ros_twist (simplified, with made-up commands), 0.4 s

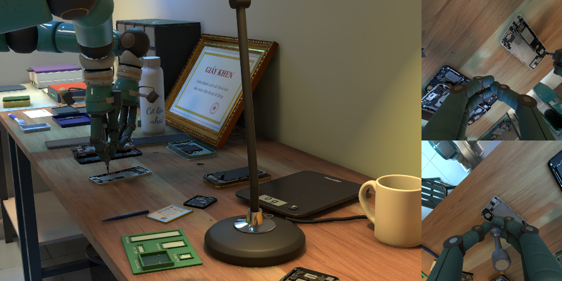R 494 -82 67, 1 0 -100, 59 80 0, 4, tips 0 -9 145, 12 9 146, -12 13 146. L 562 49 56, -29 -12 -95, -70 -65 29, 0, tips 0 6 145, 12 -4 146, -12 -3 146. Base. Camera 172 -1256 391, 43 87 -25, 90 -45 -2

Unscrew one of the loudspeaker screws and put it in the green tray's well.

right_twist: {linear: {x: 0.000, y: 0.004, z: 0.001}, angular: {x: 0.00, y: 0.00, z: -1.20}}
right_gripper: {position: 0.000}
right_thumb: {thumb_x: 0.000, thumb_y: 0.000, thumb_z: 0.000}
right_index: {index_x: 0.000, index_y: 0.000, index_z: 0.000}
right_middle: {middle_x: 0.000, middle_y: 0.000, middle_z: 0.000}
left_twist: {linear: {x: 0.000, y: 0.000, z: 0.000}, angular: {x: 0.00, y: 0.00, z: 0.00}}
left_gripper: {position: 0.000}
left_thumb: {thumb_x: 0.000, thumb_y: 0.000, thumb_z: 0.000}
left_index: {index_x: 0.000, index_y: 0.000, index_z: 0.000}
left_middle: {middle_x: 0.000, middle_y: 0.000, middle_z: 0.000}
cmd_vel: {linear: {x: 0.000, y: 0.000}, angular: {z: 0.000}}
